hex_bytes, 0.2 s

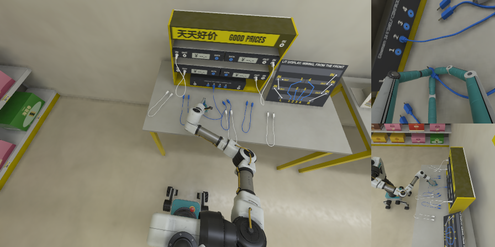R 136 947 653, 30 63 72, -25 78 -57, 8, tips 0 -9 199, 11 4 199, -11 4 199. Base. Camera 960, 0 89 46, 100 0 0

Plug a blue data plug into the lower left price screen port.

80979F7B1800800800FFF800800800800800800800800800800800800
